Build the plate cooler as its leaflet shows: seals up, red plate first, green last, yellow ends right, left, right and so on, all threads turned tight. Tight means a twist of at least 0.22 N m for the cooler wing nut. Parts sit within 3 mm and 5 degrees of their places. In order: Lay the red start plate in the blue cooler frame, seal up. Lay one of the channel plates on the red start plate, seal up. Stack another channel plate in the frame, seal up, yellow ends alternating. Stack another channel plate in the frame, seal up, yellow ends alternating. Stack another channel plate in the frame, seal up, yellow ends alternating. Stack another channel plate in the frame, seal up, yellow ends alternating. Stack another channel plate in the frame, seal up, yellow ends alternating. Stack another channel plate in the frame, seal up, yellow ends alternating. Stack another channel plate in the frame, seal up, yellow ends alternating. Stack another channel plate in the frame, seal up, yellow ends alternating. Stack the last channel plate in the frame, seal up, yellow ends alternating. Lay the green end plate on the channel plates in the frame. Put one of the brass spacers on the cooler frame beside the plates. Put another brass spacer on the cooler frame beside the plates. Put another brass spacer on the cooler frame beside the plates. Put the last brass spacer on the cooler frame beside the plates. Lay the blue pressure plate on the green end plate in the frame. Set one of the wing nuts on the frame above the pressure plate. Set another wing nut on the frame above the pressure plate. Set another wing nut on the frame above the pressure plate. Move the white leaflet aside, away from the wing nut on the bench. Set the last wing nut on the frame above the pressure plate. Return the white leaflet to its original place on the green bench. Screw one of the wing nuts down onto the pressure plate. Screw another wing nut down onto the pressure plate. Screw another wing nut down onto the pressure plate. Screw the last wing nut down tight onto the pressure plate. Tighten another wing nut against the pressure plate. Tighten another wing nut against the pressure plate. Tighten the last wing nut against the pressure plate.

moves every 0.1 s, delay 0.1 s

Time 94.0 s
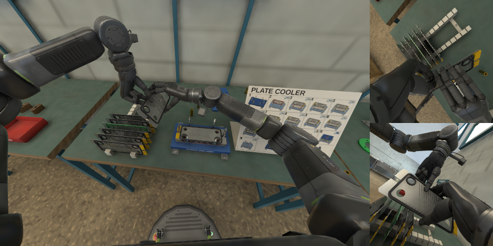C548 R470584353421561507440421513086t519498626i523603625m503595625r485597622l471601604e584585303 L464576346564576492576436490000t514460624i524446626m506446625r490457556l478458551e396538296 E497546

hold
Lt501485494i497511496m500505498
Lt500495498i499504498m500502499
Lt500501500i500499500m500499500
Lt500501500i500499500m500499500
Lt500502500i500498500m500498500
R500499499500500500500 L501499499t500502500i500498500m500498500
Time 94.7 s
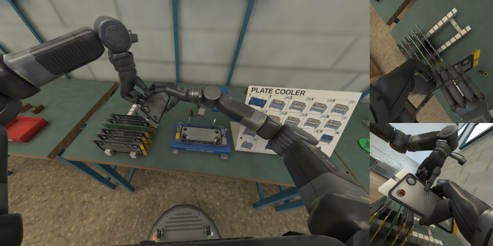C548 R470584353421561507440421513085t519499626i523603625m503595625r485597623l472599605e584585303 L464576346564576492576435490003t514462624i524444626m506444625r490457556l478458551e396538296 E497546

Lt500506500i500494499m500495500r500501501l500501501
Lt501507500i500491499m500491500r500501504l500501504
Lt501506500m500490500l500501503
Li500497500m500495500r500501507l501501506
Lt500502500i500501500m500501500l501501504
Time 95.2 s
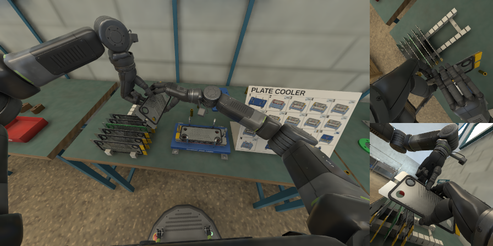C548 R470584353421561507440421513085t519499626i523603625m503595625r485597623l472599605e583585303 L464576346564576492576435490018t515468624i524435625m506435625r490459559l478460554e396538296 E497546

Re497504499 Lr500501505l501501504
Re494512497 Lr500500502
Re491517495
Re489519494 Lr500500501l500500501
Re487519494
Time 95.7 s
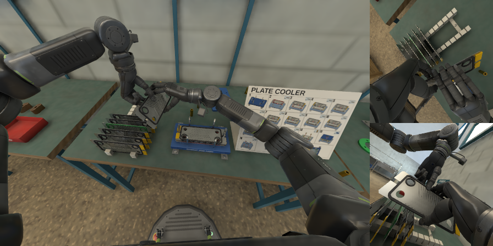C548 R470584353421561507440421513085t519499626i523603625m503595625r486597623l472599605e581590302 L464576346564576492576435490019t515470624i524436625m506436625r490460565l479461559e396538296 E497546

R502500498 L498496499
R503500498 L495492500
R510503497499503499500 L488487501501502501500
R517508495497507497500 L481483502502504502500
R519508494495509495500 L482486503503506502500
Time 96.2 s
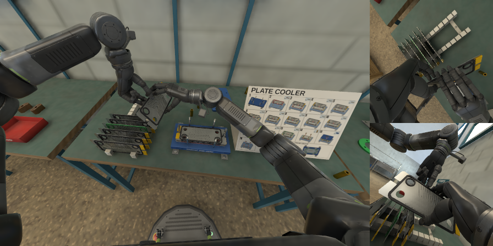C548 R471585353422562508440422515085t519499626i523603625m503595625r486596623l472599605e581595299 L462574346564577492576436489019t515470624i524436625m506436625r490460566l479461560e395537295 E497546

R515504494495509495500 L487494503503508503500
R512502495496509496500 L491501503503509503500
R511502495496509496500e522476500 L492502503504510503500
R511502495495510496500e521470501 L492502503504510503500
R511502495495510495500e519464502 L491502502504509503500
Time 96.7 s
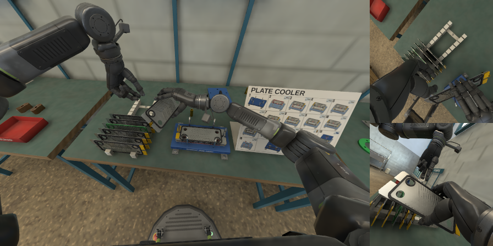C548 R480589351430569516438429534085t519499626i523603625m503595625r486596623l472599605e597582297 L454571349558581487576441472019t515470624i524436625m506436625r490460566l479461560e392537293 E497546

R512502494495509495500e514478499 L490503503505510504500
R513502493494511495500e509504492 L490506504506513504500
R514503494493513494500 L490507504506515505500
R515502496494514494500 L489507504506515505500
R515503495494514494500 L489508505507515505500
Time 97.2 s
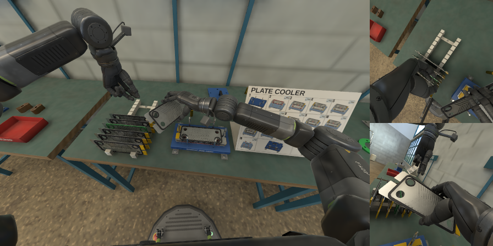C548 R487592349441578522440440553085t519499626i523603625m503595625r486596623l472599605e601583294 L448575351548586482571450450019t515470624i524436625m506436625r490460566l479461560e389538291 E497546

R519505493491519491500 L484512507509522507500
R527507491487526488500 L478516509513530510500
R532509490485530486500 L474519510515535511500e480512483
R533509490485532484500 L473520510515537512500e480512481
R534510491485532484500 L473521510515537512500e480514479
